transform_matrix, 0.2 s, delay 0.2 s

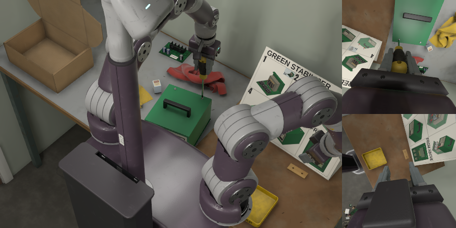R 428 -251 1099, 27 42 -87, 96 -19 21, 54. L 513 210 1096, 1 0 -100, -17 99 0, 33. Base. Camera -528 -502 2313, 50 41 -76, 63 -77 0
right matrix: 0.075 0.960 0.268 0.428 0.887 -0.187 0.421 -0.251 0.455 0.207 -0.866 1.099; gripper: 0.054
left matrix: -0.985 -0.170 0.007 0.513 -0.170 0.985 -0.001 0.210 -0.007 -0.003 -1.000 1.096; gripper: 0.033
base: 0.000 0.000 0.000

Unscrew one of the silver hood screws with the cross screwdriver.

right matrix: 0.075 0.960 0.268 0.428 0.887 -0.187 0.421 -0.250 0.455 0.207 -0.866 1.099
left matrix: -0.712 0.702 0.011 0.515 0.702 0.712 0.003 0.213 -0.006 0.010 -1.000 1.097; gripper: 0.000
